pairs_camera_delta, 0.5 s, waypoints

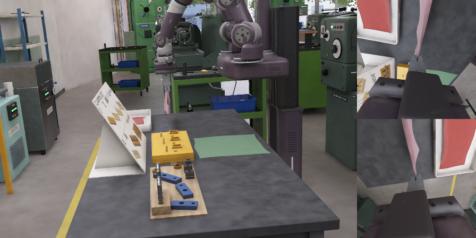R -65 -185 2071, 7 97 24, -99 9 -6, 2. L -51 -138 1876, 7 97 24, 99 -9 6, 2. Base. Camera 506, -6 -97 -24

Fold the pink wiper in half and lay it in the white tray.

R: position x=-42 y=+2 z=+7 rotation rx=+0.2 ry=-0.3 rz=+1.2 grip=-2 | L: position x=-43 y=+2 z=+7 rotation rx=+0.0 ry=-0.2 rz=+1.0 grip=-2 | base forward=+0 left=+0 turn_left=+0.0
